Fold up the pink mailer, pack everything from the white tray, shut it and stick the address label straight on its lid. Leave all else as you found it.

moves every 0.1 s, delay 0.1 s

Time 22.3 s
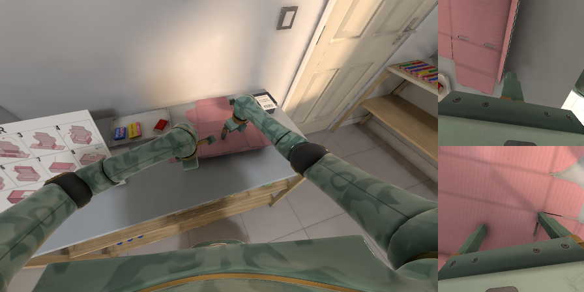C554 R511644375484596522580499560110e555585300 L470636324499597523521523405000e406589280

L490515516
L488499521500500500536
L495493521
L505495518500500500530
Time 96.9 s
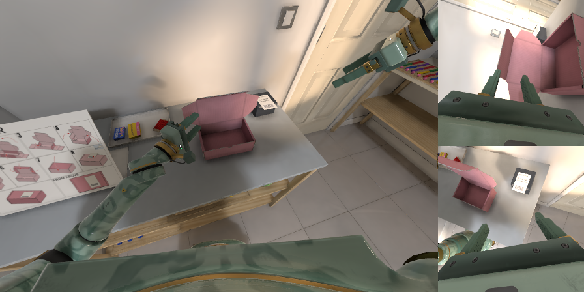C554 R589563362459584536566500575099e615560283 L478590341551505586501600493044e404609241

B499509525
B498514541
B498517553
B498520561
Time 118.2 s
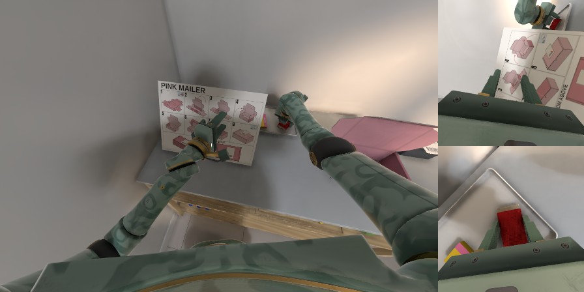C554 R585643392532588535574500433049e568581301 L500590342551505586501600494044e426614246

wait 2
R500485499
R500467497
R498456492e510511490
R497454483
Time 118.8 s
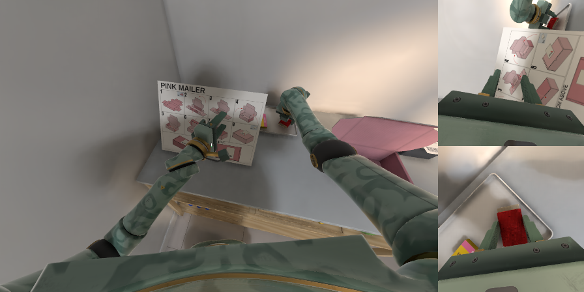C554 R584636391531588535575500433049e569583299 L500590342551505586501600493044e425614246

R500464465
R504477448
R506484440
R506485439
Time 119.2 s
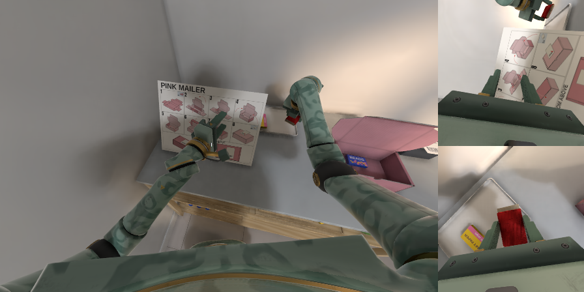C554 R584621377531588536575501434049e572595288 L500590342551505586501600493044e426614246

R506485439e489526463
R507486439e485522465
R512488442499499500500e485519467
R520490447499495501500e492515471
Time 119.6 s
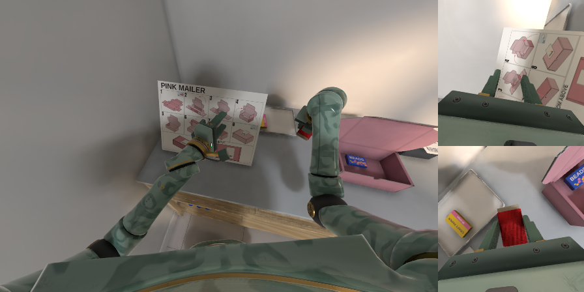C554 R586614350531588536575501434049e568608271 L500590342551505586502600494044e426614246

R535495457498489502500e511508474
R549500468498484503500
R555502474499481504500
R555503476499480504500
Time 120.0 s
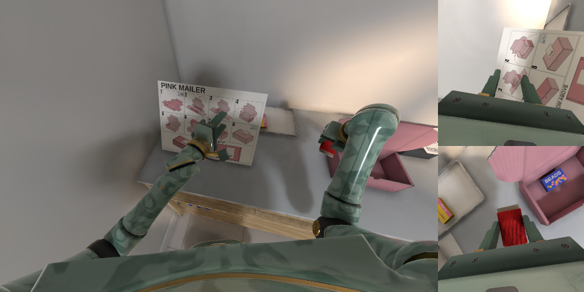C554 R601612332522589539585502447049e573612259 L500590342551505586502600494044e426614246

R554506477499481503500
R550509479500483503500
R530506487501490502500e516495492
R510501496e502499500
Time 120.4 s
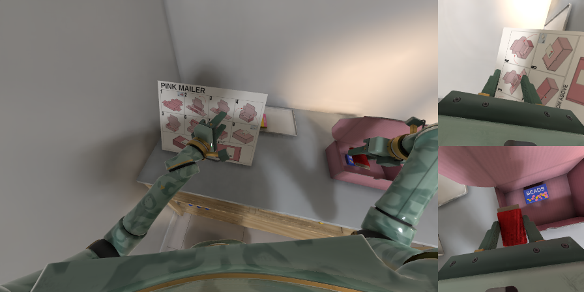C554 R624616322504591542596508473049e590608250 L500590342551505586501600493044e425614246

hold
hold
R502515508499499500500
R504530517
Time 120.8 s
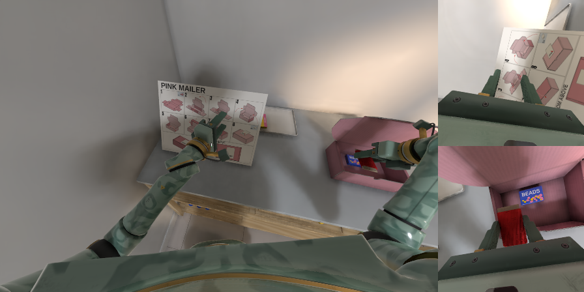C554 R627616321503590542597508476049e590608250 L500590342551505586501600493044e426614246

R504536517
R503535511
R501533505
R500531502
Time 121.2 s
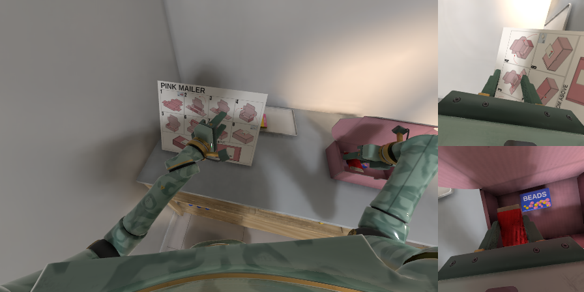C554 R629630328502591541597508477049e587609251 L500590342551505586501600493044e426614246

R500524501
R500515500
R499510500
R499507500
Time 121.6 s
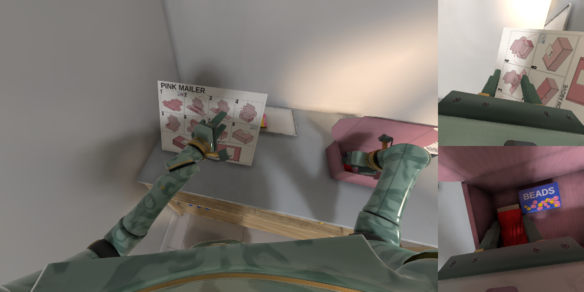C554 R629641328503591542597508477049e586610249 L500590342551505586501600493044e426614246

R500504500
R500501499500500500510
R500501499499500500508
hold
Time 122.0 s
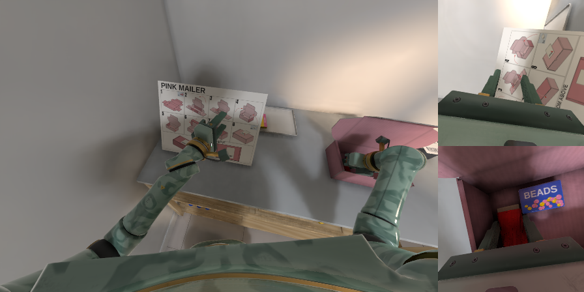C554 R629643329503591542597508477049e585610249 L500590342551505586501600494044e426614246

hold
R500501499500500501500
hold
hold
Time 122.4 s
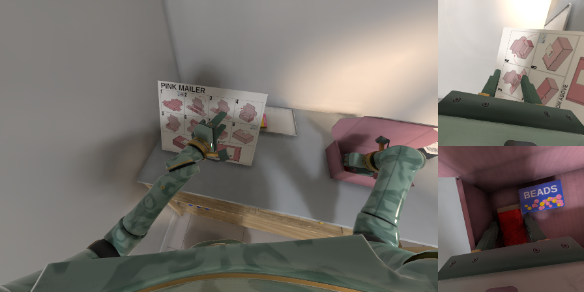C554 R629643329503591542597508477057e585610249 L500590342551505586501600493044e426614246

hold
R500485499e499500506
R500471498
R498464496
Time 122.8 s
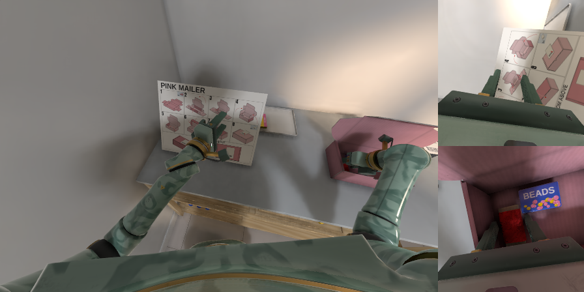C554 R629639328502591542597508477057e585610250 L500590342551505586501600493044e425614246

R497461493500500500505
R493459489
R486459487499500500516
R474463490e508497494
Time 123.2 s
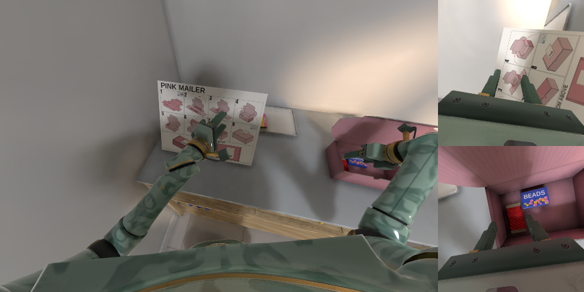C554 R626622324503591542597508477076e587609251 L500590342551505586501600494044e425614246

R462469495500500500503e522492480
R456472497e538483472
R456476497e545475476
R471486497e530481487
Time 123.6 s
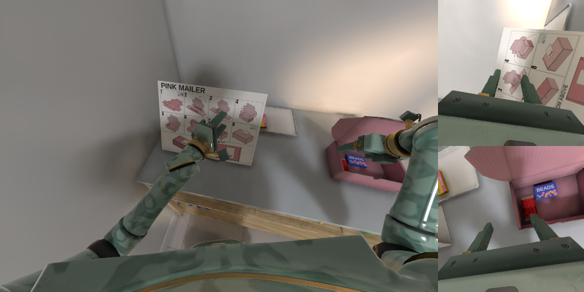C554 R610608322504591542597506476080e596605244 L500590342551505586502600494044e426614246

R489496498e511492495
Re502498499
hold
hold
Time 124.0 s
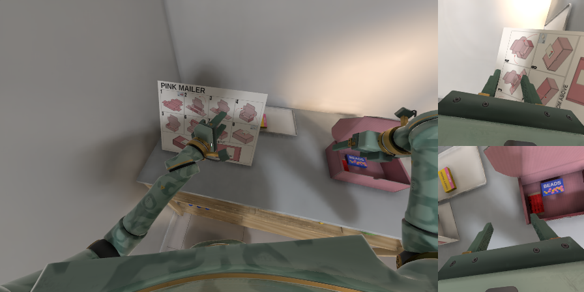C554 R605606321503591542597507477080e604600241 L500590342551505586501600493044e426614246

B498498506
B496493518
B493488531
B490483542
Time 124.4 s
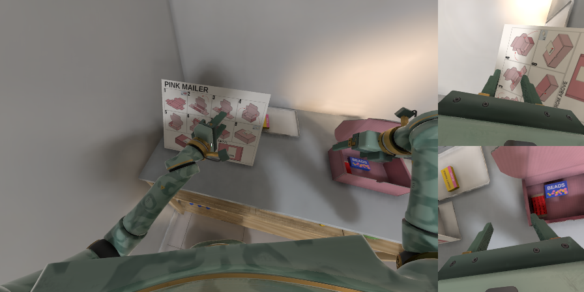C554 R605606321503591542597507477080e604600240 L500590342551505586502600493044e426614247

B488479553
B486475562
B484473568
B484471572
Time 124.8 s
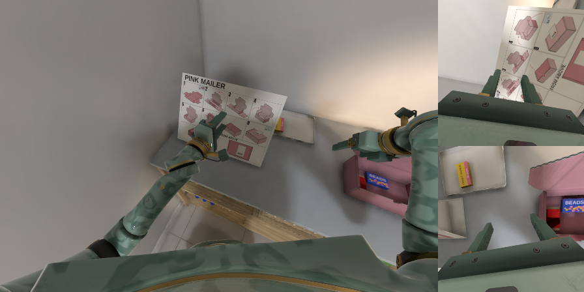C554 R605606321503591542597508477080e603600239 L500590342551505586502600493044e425614249

B484470574
B483471574
B484472571
B485474565
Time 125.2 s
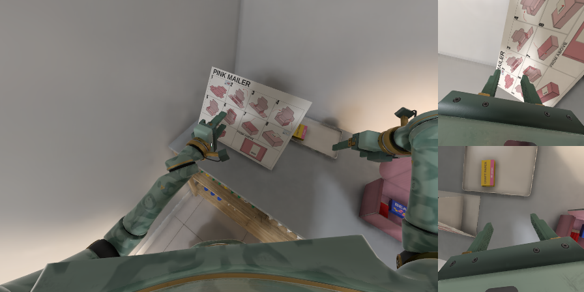C554 R605606321503591542597508477080e603600239 L500590342551505586501600493044e425614249

B487477558
B489481549
B491485537
B494490525
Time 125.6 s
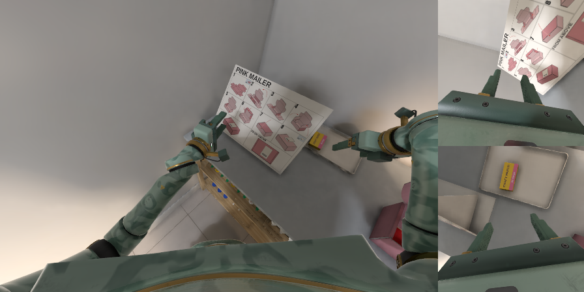C554 R605606321503591542597508477080e603600240 L500590342551505586501600493044e425614247

B497495512
hold
hold
hold
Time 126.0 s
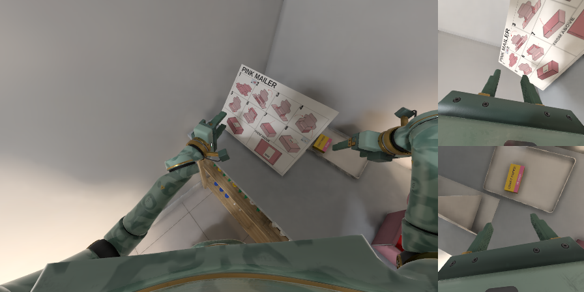C554 R605606321503591542597508477080e604600241 L500590342551505586501600493044e426614246

R514509510496506501500
R527518520491512503500
R531521525490513503500e505491531
R529520526490513502500e500492535
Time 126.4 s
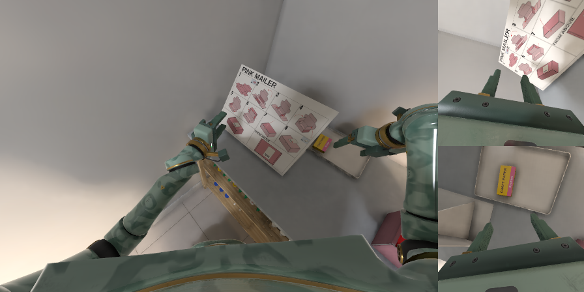C554 R613611327505594533593508465080e606598246 L500590342551505586501600493044e426614246

R522520529491514502500e497491539
R514521533491514502500e493490542
R505522536492512502500e488489544
R498521537492511502500e484487545
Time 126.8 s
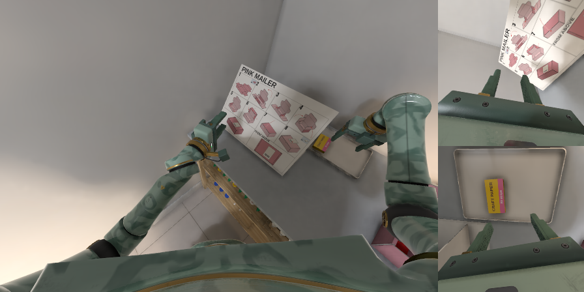C554 R621621341506598517584505446080e604594263 L500590342551505586501600493044e426614246

R494520538493511502500
R493518536494510501500
R495511522497506500500
R499502507
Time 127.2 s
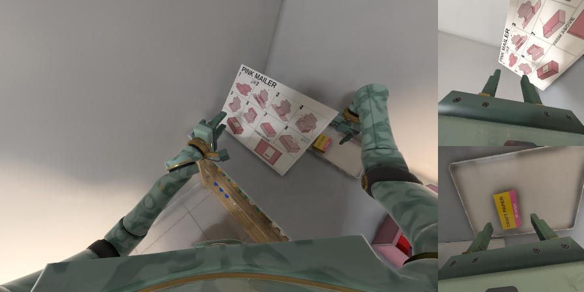C554 R619630356504600505575500434080e597586283 L500590342551505586501600493044e426614246

R500499501
hold
R499502500
R501515501500500500500
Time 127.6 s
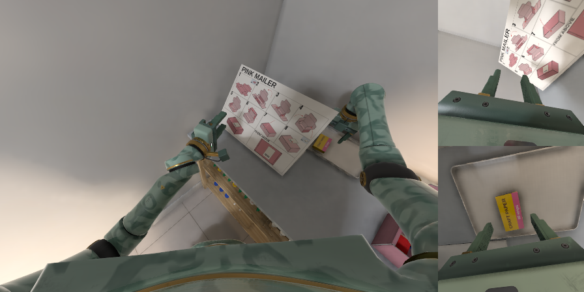C554 R619630357505600505574500433080e596585285 L500590342551505586501600493044e426614246

R503527502
R503528502500501500500
R502522502
R501514502
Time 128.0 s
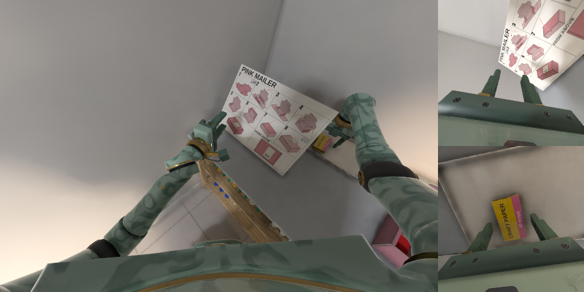C554 R620641358504600505574500433080e595585286 L500590342551505586501600493044e425614246

R500509501501500500495
hold
R500501499500500500495
hold
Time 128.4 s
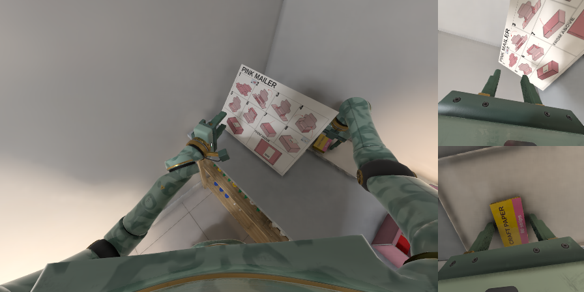C554 R620644358504600505574500433070e595585287 L500590342551505586501600493044e426614246

R500499500500500500495
hold
R500500500500500500495
hold
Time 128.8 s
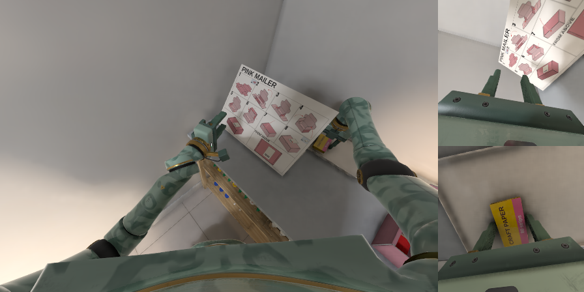C554 R620644358504600505574500433060e595584287 L500590342551505586501600493044e426614246

R500499499500500500495
hold
R500500500500500500495
hold
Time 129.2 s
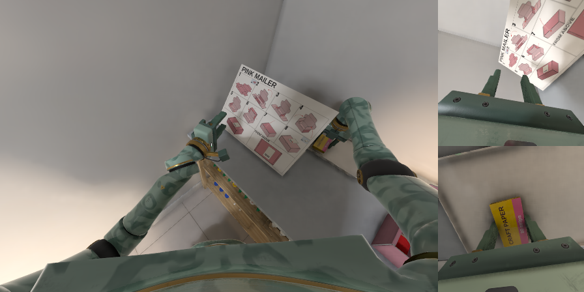C554 R620644358504600505574500433054e595584287 L500590342551505586501600493044e426614246

R500500500500500499495
hold
hold
R500500499
hold
